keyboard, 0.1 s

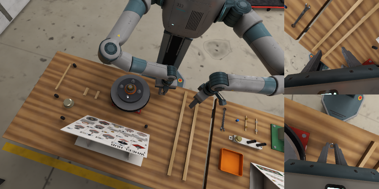R 199 1012 450, 0 100 0, 100 0 -9, 22. L 372 866 331, 0 100 0, -81 0 -59, 80. Base. Camera 1044, 6 92 39, 100 -6 0

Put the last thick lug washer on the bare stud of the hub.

R> a3 r22 s1 x22
